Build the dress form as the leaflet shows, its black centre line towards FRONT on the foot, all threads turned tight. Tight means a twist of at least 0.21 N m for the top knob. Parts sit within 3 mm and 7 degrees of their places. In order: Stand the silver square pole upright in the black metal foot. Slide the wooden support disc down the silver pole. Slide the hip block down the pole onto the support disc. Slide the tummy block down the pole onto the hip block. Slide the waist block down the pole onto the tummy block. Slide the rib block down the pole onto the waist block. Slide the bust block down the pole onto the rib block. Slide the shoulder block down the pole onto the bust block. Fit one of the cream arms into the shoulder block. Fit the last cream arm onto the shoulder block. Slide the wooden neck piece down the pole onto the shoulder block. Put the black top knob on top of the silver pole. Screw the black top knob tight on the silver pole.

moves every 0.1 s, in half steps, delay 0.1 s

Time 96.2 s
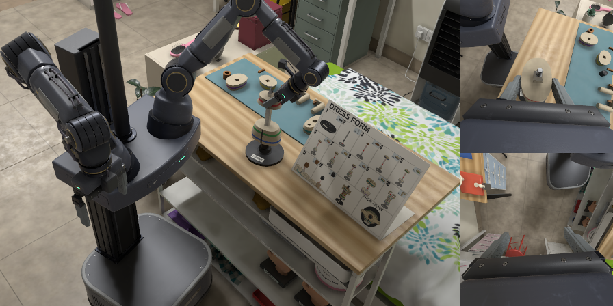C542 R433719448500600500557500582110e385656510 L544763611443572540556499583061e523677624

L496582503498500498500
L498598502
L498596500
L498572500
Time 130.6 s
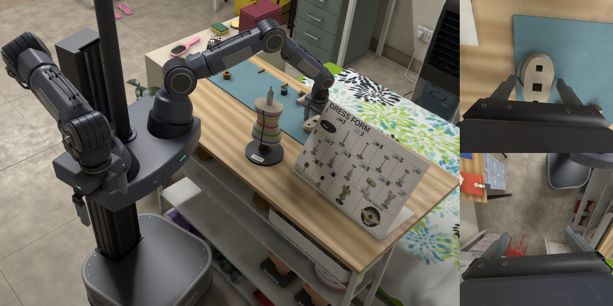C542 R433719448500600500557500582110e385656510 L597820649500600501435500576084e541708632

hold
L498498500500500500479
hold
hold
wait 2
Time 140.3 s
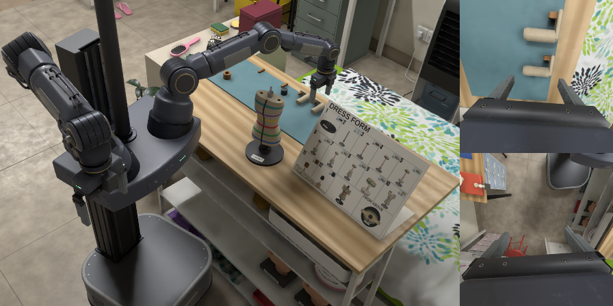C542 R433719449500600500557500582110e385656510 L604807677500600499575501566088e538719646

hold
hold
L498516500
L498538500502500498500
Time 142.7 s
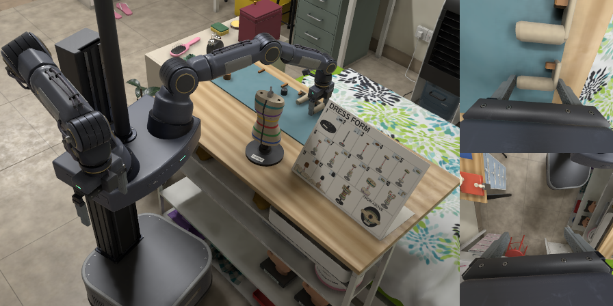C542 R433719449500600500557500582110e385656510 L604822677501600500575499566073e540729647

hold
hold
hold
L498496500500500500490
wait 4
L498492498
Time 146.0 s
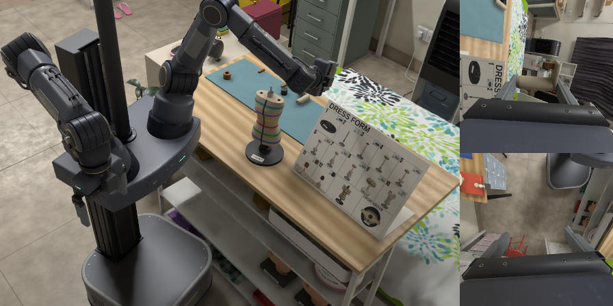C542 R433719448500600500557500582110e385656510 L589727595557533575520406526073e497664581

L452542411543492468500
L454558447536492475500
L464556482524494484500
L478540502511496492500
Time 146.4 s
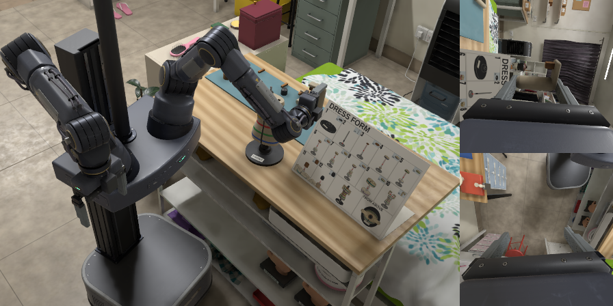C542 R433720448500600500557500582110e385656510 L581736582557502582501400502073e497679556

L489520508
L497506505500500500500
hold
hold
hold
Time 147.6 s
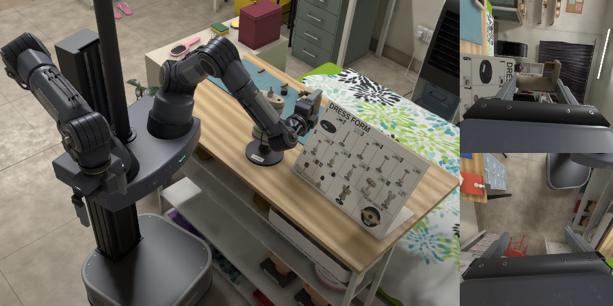C542 R433719448500600500557500582110e385656510 L580739583556500583500400500073e498681554

B476507502
B461511504
B454512504
B456512504
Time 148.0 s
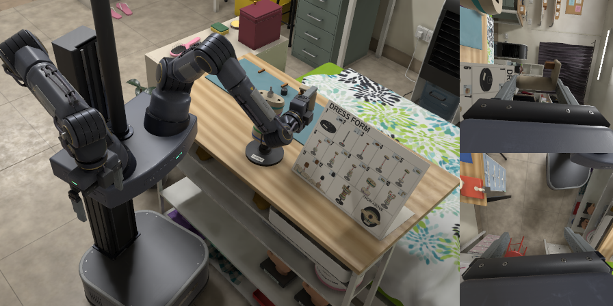C542 R427719457500600500556500583110e376656521 L572739593555500583500400500073e489681566

B467509503
B484505502
hold
hold
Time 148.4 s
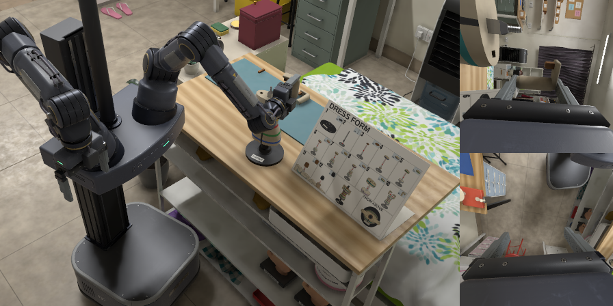C542 R420719466500600500556500583110e371656527 L565739603555500583500400500073e483681573

hold
hold
hold
hold
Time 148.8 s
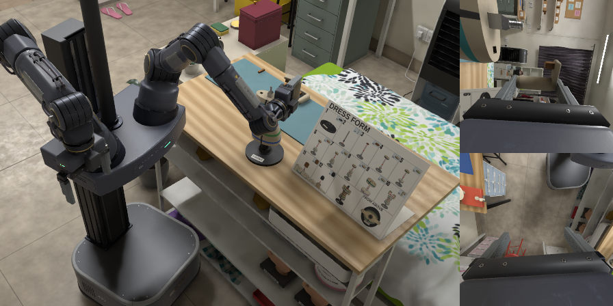C542 R420719466500600500556500583110e371656527 L565739603555500584500400500073e483681573

hold
L499516496
L496534490500502500500
L493552493
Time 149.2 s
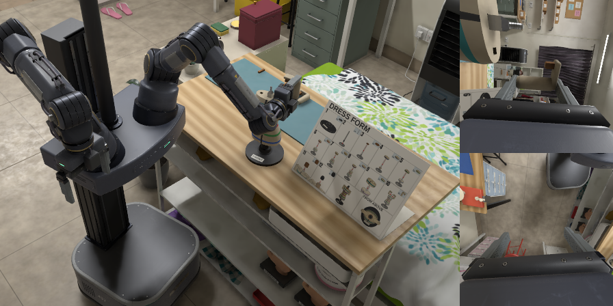C542 R420719466500600500556500583110e371656527 L565741602555500584500400500073e484684571

L487558498500502500500
L481558507
L480550512
L482540513
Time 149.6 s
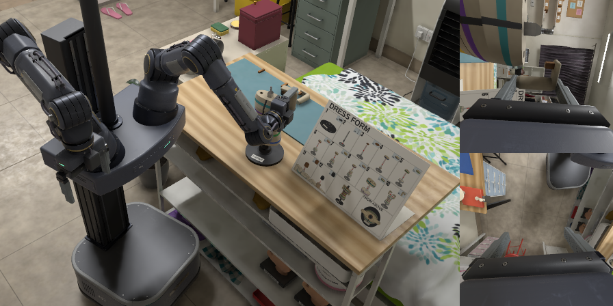C542 R420720466500600500556500583110e371656527 L562753602556499583500400499073e486690567

L488528510
L493516507
hold
hold
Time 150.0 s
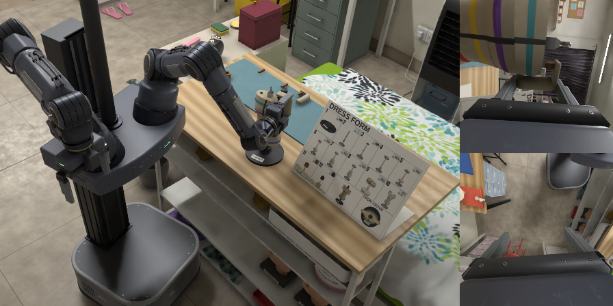C542 R420719466500600500556500583110e371656527 L560758603556500583500400500073e486692565

hold
L500500502
L500504502
L500506502500502500500
L500508502
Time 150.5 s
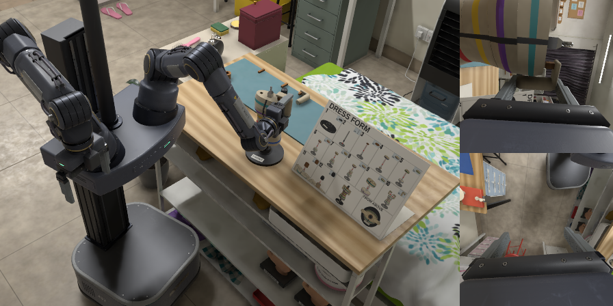C542 R420720466500600500556500583110e371656527 L560759603556500583500400500073e486693565

L500508502
L498510502
L498510502
L499510504
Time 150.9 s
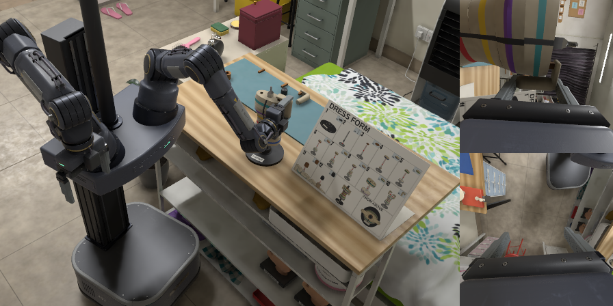C542 R420719466500600500556500583110e371656527 L560761603557500582500400500073e487694564

L501510504
L500512502
L498510502
hold
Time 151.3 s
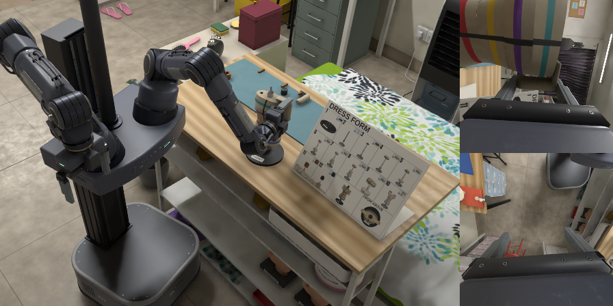C542 R420720466500600500556500583110e371656527 L561763603557500582500400500073e488696563

hold
L500500502498500500500
hold
L498500502498500500515
L498500502500500500500
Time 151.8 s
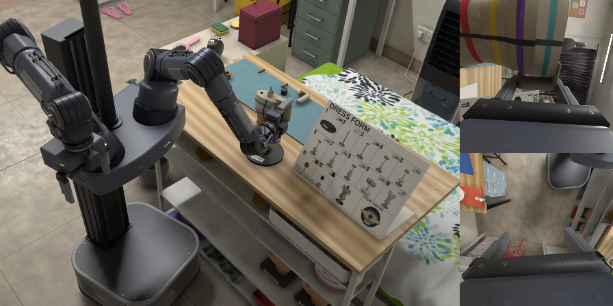C542 R420720466500600500556500583110e371656527 L561763603557500582500400500073e488696564

hold
hold
hold
hold
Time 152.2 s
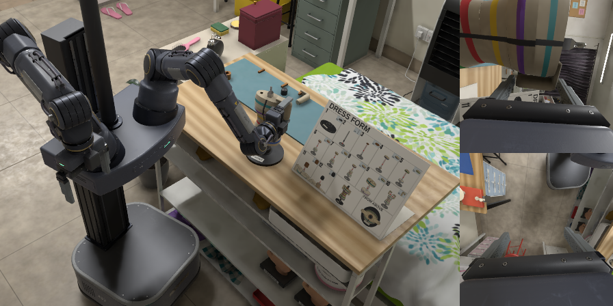C542 R420720466500600500556500583110e371656527 L560763603557500582500400500088e488696563

L495498497
L487498486
L477498472
L468500457
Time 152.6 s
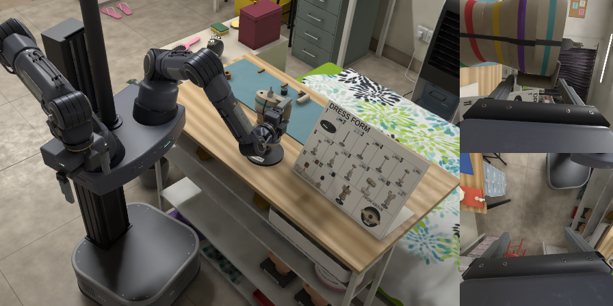C542 R420719466500600500556500583110e371656527 L557763599557500582500400500088e486696563

L468500455
L473500464
L484500478
L492500491
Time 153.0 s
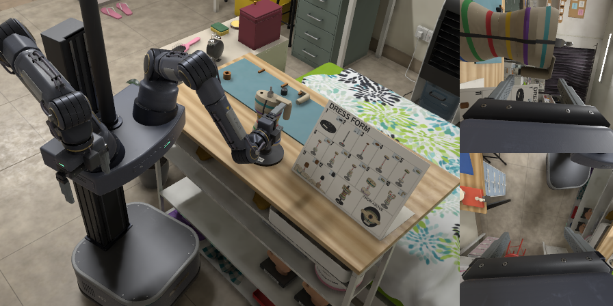C542 R420720466500600500556500583110e371656527 L553763592557500582500400500088e482697560

hold
hold
B501500500
B509498500
B523494500
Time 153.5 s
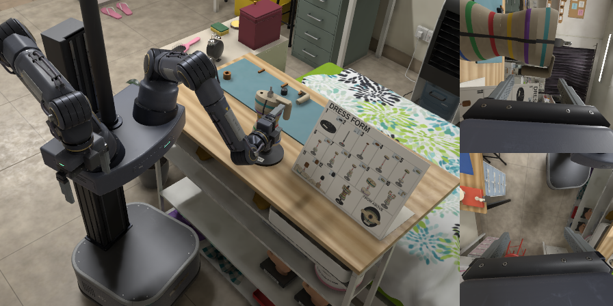C542 R420719465500600500556500583110e372656526 L553763591557500582500400500088e483697559

B539489500
B549486499
B553486499
B552486500
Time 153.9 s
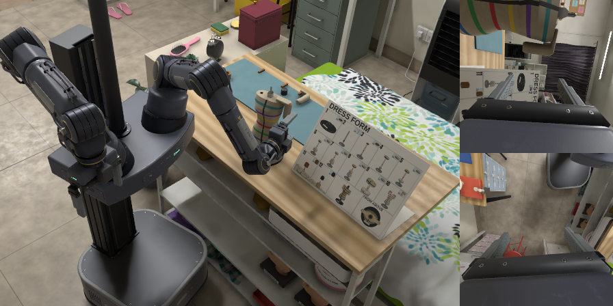C542 R433720450500600500556500583110e384656512 L566763576557500582500400500088e495697545

B543489500
B530492500
B513497500
hold
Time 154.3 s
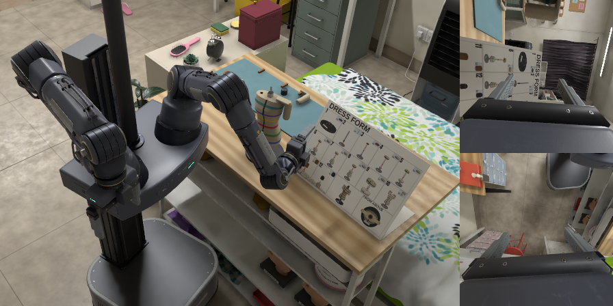C542 R442720440500600501556500583110e393656502 L575763566557500582500400500088e504696535

hold
hold
hold
hold
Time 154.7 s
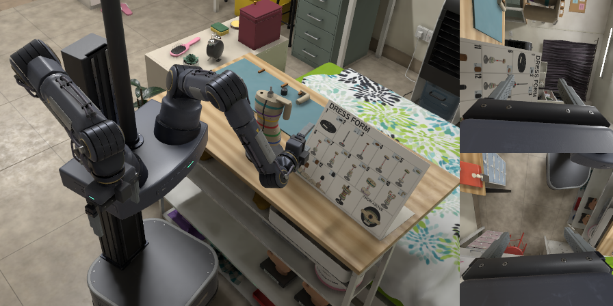C542 R442720441500600500556500583110e393656502 L575763566557500582500400500088e504697535

hold
hold
hold
hold
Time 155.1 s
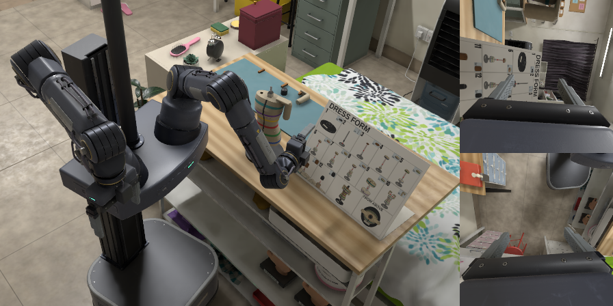C542 R442719441500600500556500583110e393656502 L575763566557500582500400500088e504697535

L500494510494490501500
L501484520486478502500
L508462543478466502500
L515440564472456503500
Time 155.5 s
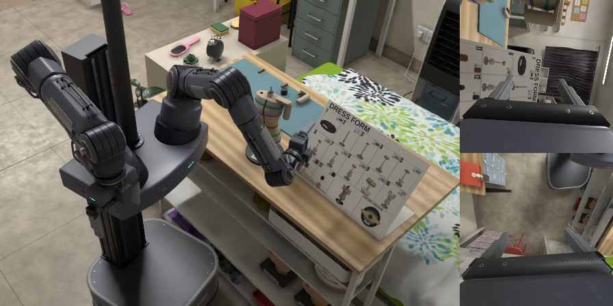C542 R442720440500600500556500583110e393656502 L575760570545508589501400508088e507692540

L521426586469450499500
L523426594469450497500
L522430602469450495500
L523434606470450493500
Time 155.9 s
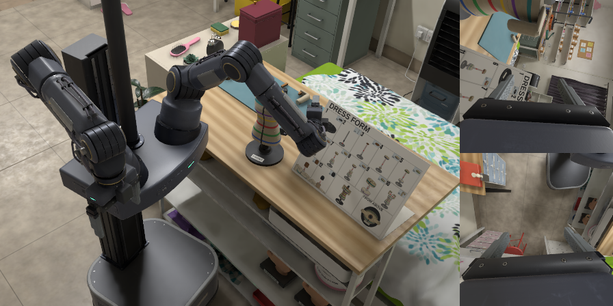C542 R442720441500600500556500583110e393656502 L580745588512528595493405529088e516680557

L521446608472448489500
L522454612471446485500
L523468618470446481500
L522480622472444479500
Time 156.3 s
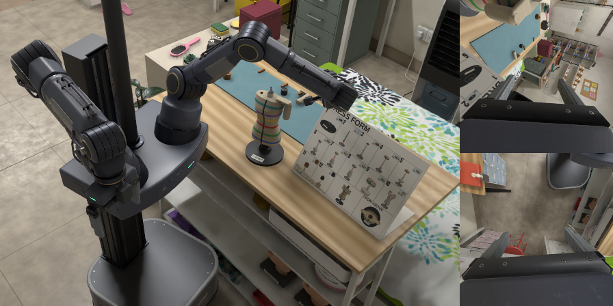C542 R442719441500600500556500583110e393656502 L585735614478551583467416543088e524677573

L520496622475444476500
L517510617477444474500
L515526617481444471500
L514540615483446471500
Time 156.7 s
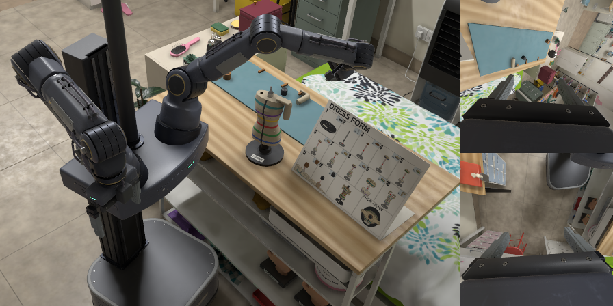C542 R442719441500600500556500583110e393656502 L589738635461567564439430537088e535682590

L511556610487448470500
L508566604491448469500
L506580601492448467500
L504584593494452468500
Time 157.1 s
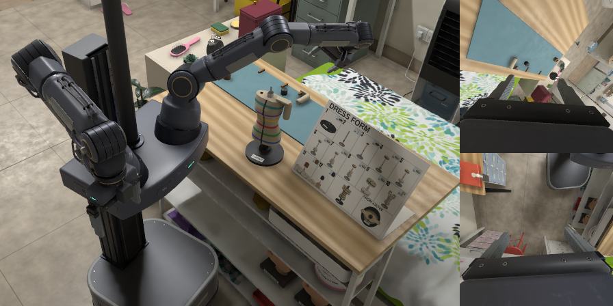C542 R442719441500600500556500583110e393656502 L591751656457580542416447515088e543692606

L501594589499452470500
L501598585501454469500
L499604577503454471500
L499604573505456473500
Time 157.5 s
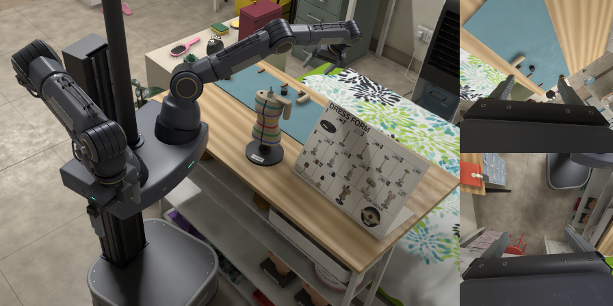C542 R442719441500600500556500583110e393656502 L592771674463588528407466485088e547703620

L496610570507456472500
L495610564509458472500
L492608558512458474500
L492598548514458475500
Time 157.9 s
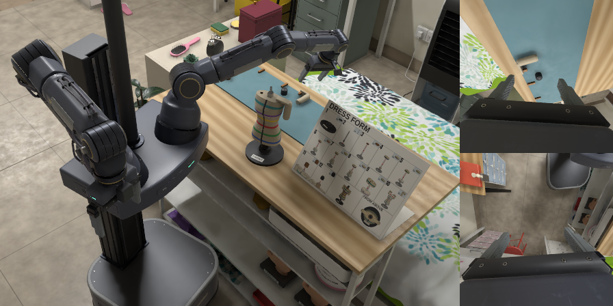C542 R442719441500600500556500583110e393656502 L591794687472593524412485454088e548715629

L494574536515462479500
L494552523513466481500
L498522511508480488500
hold
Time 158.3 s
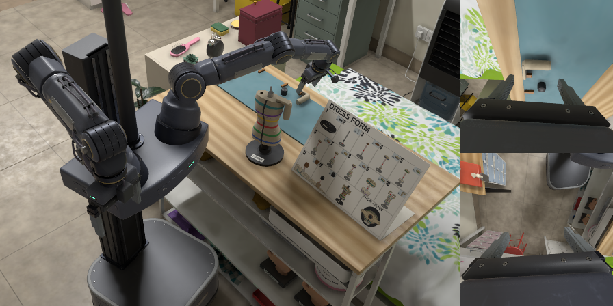C542 R442719441500600500556500583110e393656502 L591806693477594526424500434088e549720631

hold
hold
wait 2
L495496497
hold
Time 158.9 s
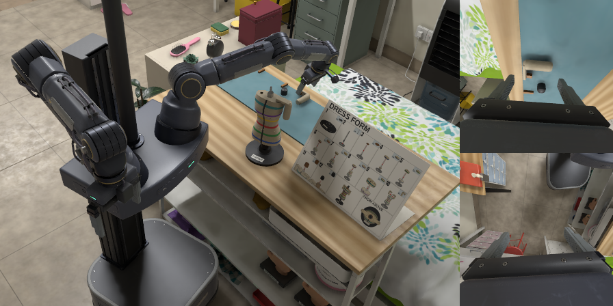C542 R442719441500600500556500583110e393656502 L591806693478594526425500434088e549720631

hold
hold
L494518501
L492538503
